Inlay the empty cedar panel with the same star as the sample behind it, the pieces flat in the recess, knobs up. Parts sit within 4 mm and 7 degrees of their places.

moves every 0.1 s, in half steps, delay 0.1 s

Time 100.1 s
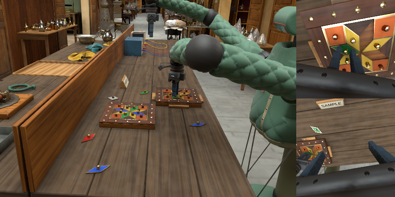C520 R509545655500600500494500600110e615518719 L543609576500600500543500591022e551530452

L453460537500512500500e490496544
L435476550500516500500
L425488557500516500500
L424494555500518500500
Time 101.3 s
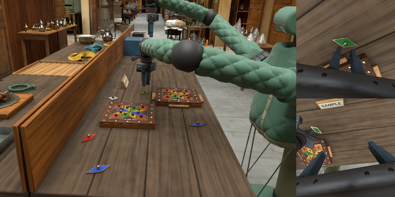C520 R509545655500600500494500600110e614518719 L504609605501600500569500572022e543541485

hold
hold
hold
hold
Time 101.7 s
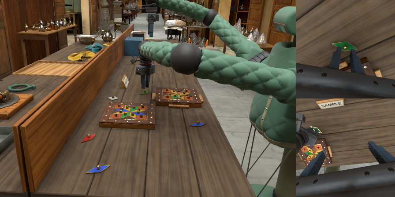C520 R509544655500600500494500600110e615518719 L504611605500600500569500572022e543542485

L500516497
L500532497
L502530496
L503516498
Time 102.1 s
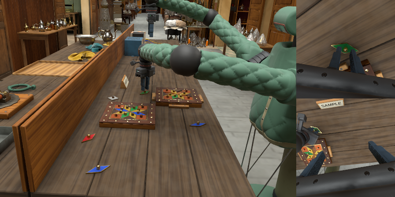C520 R509545655500600500494500600110e615518719 L503616605500600500569500573022e542545485

L502506499
hold
hold
L503496498500500500478
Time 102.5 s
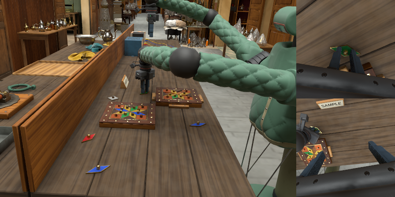C520 R509545655500600500494500600110e615518719 L503618605500600500569500573022e542546485

hold
hold
hold
hold
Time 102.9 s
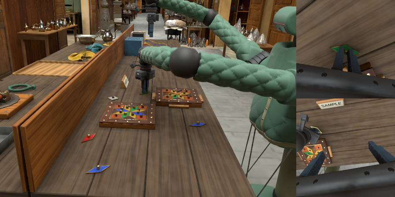C520 R509545655500600500494500600110e615518719 L504618605500600500569500573011e542546485

hold
L502486499
L503470498
L512446496500496500500e505478506
L527432493500492500500e508466501
L552434487500488500500
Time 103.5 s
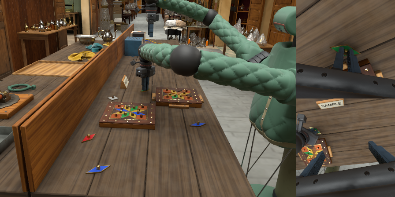C520 R509545655500600500494500600110e615518719 L505610605500600500567500574011e543539484

L578452481500484500500
L592468478500484500500
L595486478500484500500e506482478
L598496478499482498500e508480480
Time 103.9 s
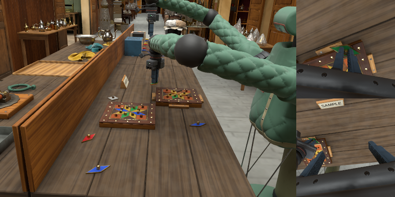C520 R509544655500600500494500600110e615518719 L522601601499600500559500581011e546532476

L600500477499482498500e507484483
L600502477500484500500e505488484
L592508478502484499500e503494488
L571520483500486497500e499502496
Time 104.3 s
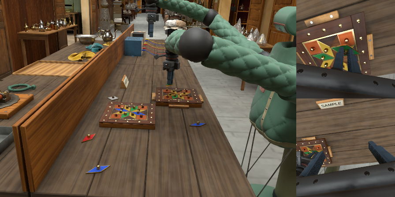C520 R509544655500600500494500600110e614517719 L543602597499600500548500588011e548526471

L552530487499490498500
L530528493
L510520497
L502510499
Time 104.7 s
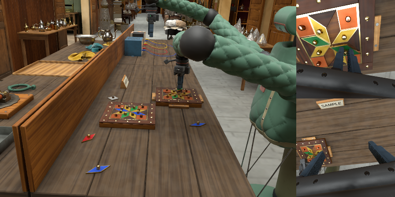C520 R509545655500600500494500600110e614518719 L552608594500600500542500591011e548527471

L503504498
L503500498
hold
hold
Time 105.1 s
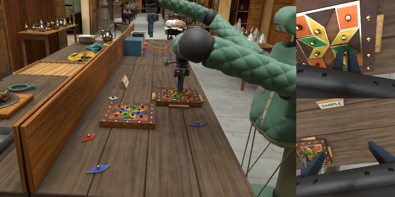C520 R509545655500600500494500600110e614518719 L552610594500600500542500591011e548528471

L502500499500498500500
L502506499
L502510499
L502510499
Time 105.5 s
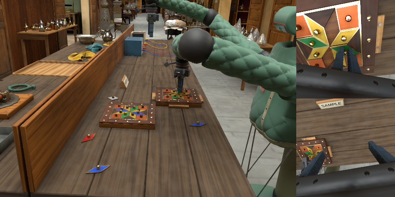C520 R509545655500600500494500600110e614518719 L552611595500600500541500591011e547529471

hold
hold
L503496498
hold
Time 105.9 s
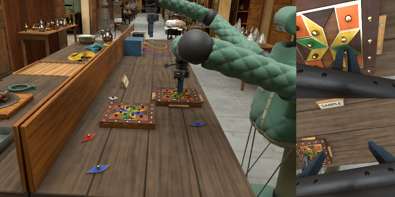C520 R509545655500600500494500600110e614518719 L552612595500600500541500591011e547529472

L502498499501500502511
hold
hold
hold
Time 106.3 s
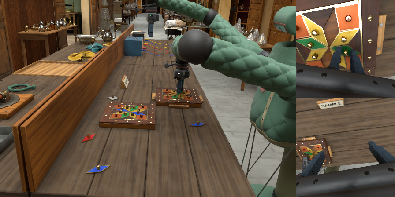C520 R509545655500600500494500600110e614518719 L552612595500600500541500591022e547529471

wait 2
L502484499
L503468493
L505456476500496500500
L507450455500490500500e514480458
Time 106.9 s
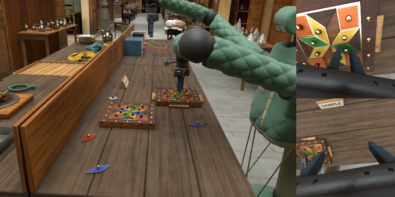C520 R509545655500600500494500600110e614518719 L552607593500600500540500591022e548527469

L510460426500484500500e520480432
L511476403500480500500e523488412
L513488395499476498500e525496405
L513494395499476498500e530500404
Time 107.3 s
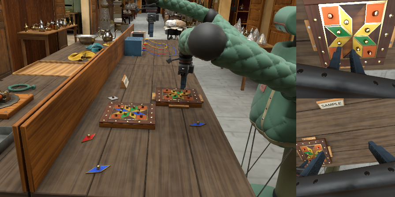C520 R509544654500600500494500600110e614518719 L554601574500600500526500596022e555522450

L512498397500476500500e532504405
L514498396500476500500e537506404
L513498395500476500500e543506402
L513498392500476500500e548510403
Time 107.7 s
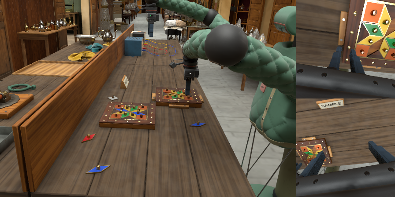C520 R509545655500600500494500600110e615518719 L556601551499600501508499600022e564522427

L513498395499476498500e551512406
L514498393499476498500e555516406
L514496396500476500500e560518409
L514498396500476500500e566522410
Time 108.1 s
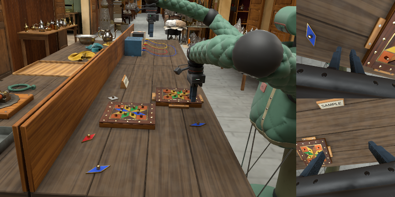C520 R509545655500600500494500600110e615518719 L559601528500600501490499599022e578524405

L512506400499476498500e565526416
L510514404497478500500e561532424
L509528424498482501500e547534442
L506540451500486500500e524534465
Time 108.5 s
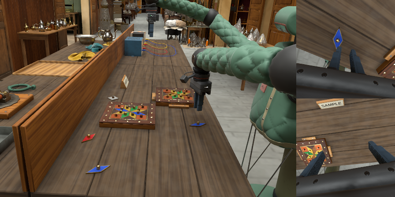C520 R509544655500600500494500600110e615518719 L561605508500600500474500596022e593530388

L504536478
L501524492
L503512498
hold
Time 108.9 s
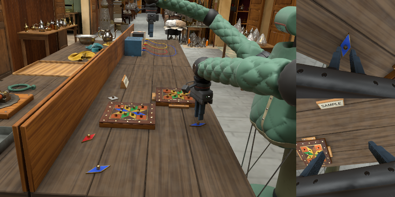C520 R509545655500600500494500600110e614518719 L561611505500600500471500596022e593534385

hold
L502496499
L502500499
L500516500
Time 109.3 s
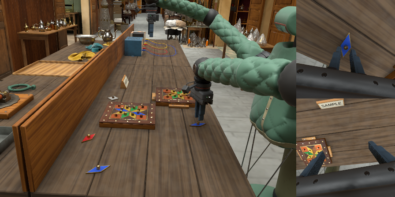C520 R509545655500600500494500600110e614518719 L561611505500600500471500596022e593534385

L500530500
L502526499
L502518499
L503508498
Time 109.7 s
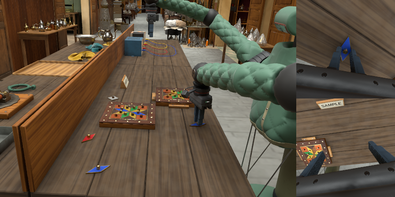C520 R509545655500600500494500600110e614518719 L561617506500600500471500596022e592537386

hold
hold
L502496499500500500478
hold
hold
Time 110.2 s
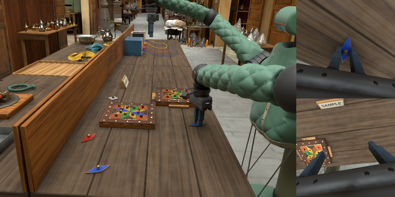C520 R509545655500600500494500600110e615518719 L561618506500600500471500596022e591537386

hold
hold
hold
L502486499e500490503
L500470500
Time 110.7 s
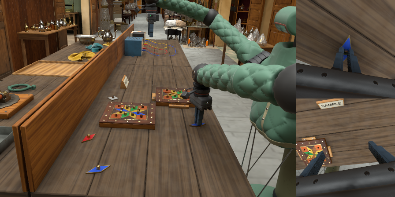C520 R509545655500600500494500600110e615518719 L561617505500600500471500596011e592536386

L501446512500506500500
L501432529500514500500
L498434556500520500500e464460549
L497454581500524500500e441460572
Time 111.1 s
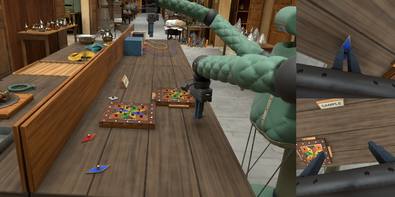C520 R509544655500600500494500600110e615518719 L561606510500600500478500597011e589529391

L496474597500528500500e426472588
L496490600501528502500e425486591
L496496600501526502500e426492596
L498496600500526500500e428496599
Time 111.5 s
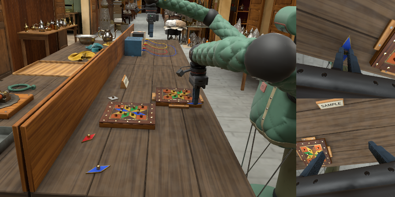C520 R509545655500600500494500600110e614518719 L559601531500600500498500600011e574523411

L497498598500526500500e435498601
L497498601503526500500e441502602
L496498600503526500500e447506600
L497498601501528502500e449510604
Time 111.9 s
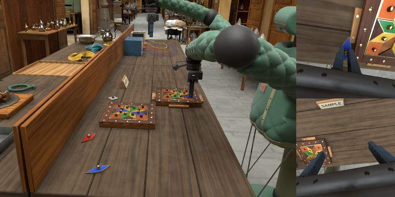C520 R509545655500600500494500600110e614518719 L558601554500600500518500598011e561521433

L497500601501528502500e452514604
L496506594501526502500e458518599
L498518576500520500500e464524583
L500526554502516499500e472528560
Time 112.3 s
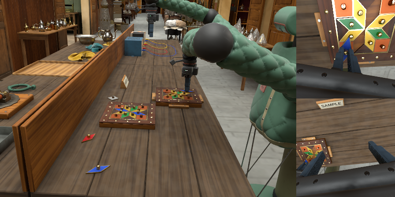C520 R509545655500600500494500600110e614518719 L557603575500600499537501593011e553524454

L501524529
L501518504501502502500
L502512496
L502506499
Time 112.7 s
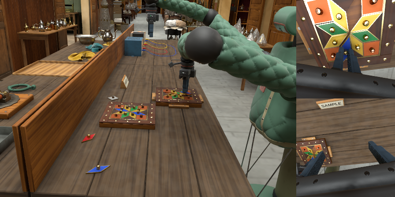C520 R509545655500600500494500600110e614518719 L557608581500600500542500591011e551526458

hold
L502498499
hold
hold
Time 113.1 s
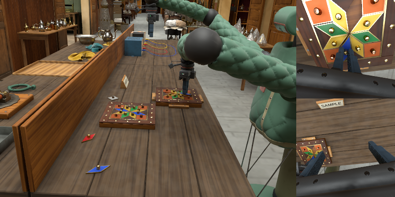C520 R509545655500600500494500600110e615518719 L557609581500600500542500591011e550527458

L503500498
L503504498
L502510499
L502510499
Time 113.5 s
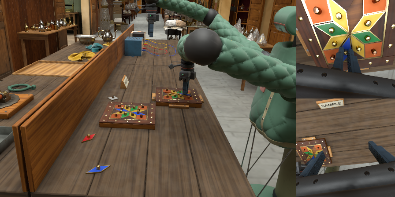C520 R509545655500600500494500600110e614518719 L557611581500600500542500591011e550527458

L502506499
hold
hold
L503496498500500500511
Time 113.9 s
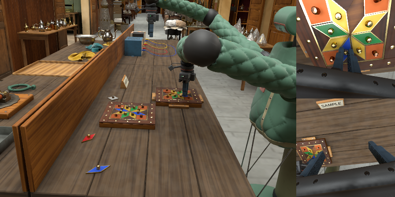C520 R509545655500600500494500600110e614518719 L557612581500600500542500591011e550528458

hold
hold
hold
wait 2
L502484499
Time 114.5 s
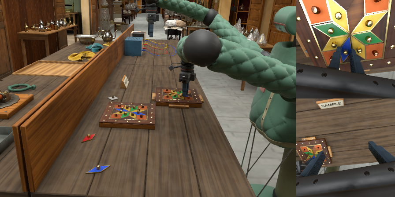C520 R509545655500600500494500600110e614518719 L557612581500600500542500591022e550528458

L499468496
L488454474500496500500
L476450450500492500500e518486450
L462462424500488500500e524494428
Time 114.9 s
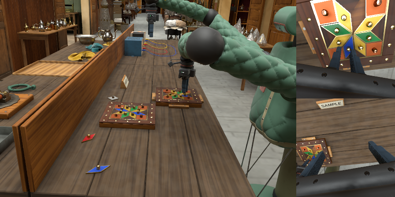C520 R509545655500600500494500600110e614518719 L554604576500600500540500592022e553525452

L453480408500484500500e525506415
L450492403500482500500e525516412
L447496403500480500500e528516416
L448498402500480500500e531520421
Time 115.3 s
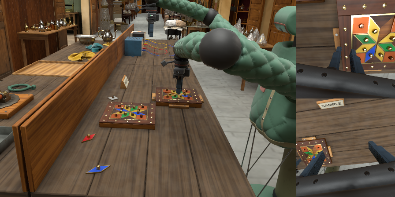C520 R509545655500600500494500600110e614518719 L543601555500600500527500596022e560526432

L448496402498482501500e532518425
L447498400498482501500e533520427
L448498404500482500500e532520435
L450498403500480500500e533522439
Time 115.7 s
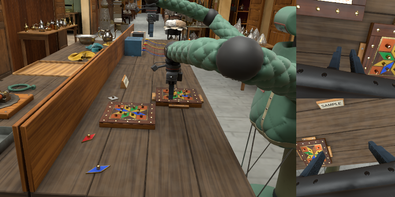C520 R509545655500600500494500600110e615518719 L531601534500600500513500599022e569529414

L448498402498480501500e534520441
L448496402498482501500e533520447
L451498405500482500500e530520453
L450498403500482500500e530520456
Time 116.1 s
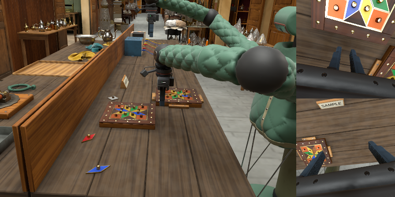C520 R509545655500600500494500600110e615518719 L520601513500600500499500600022e578532401

L448496402498482501500e528520460
L448498402498482501500e526520464
L448498402500480500500e524520468
L447498400500480500500e522518472
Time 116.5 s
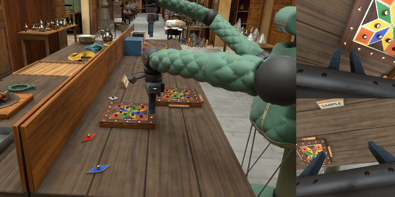C520 R509545655500600500494500600110e615518719 L506601489501600500483500598022e585536392

L448498402498482501500e518516477
L447498403498482501500e513518481
L448498404501482502500e509516486
L450496403501482502500
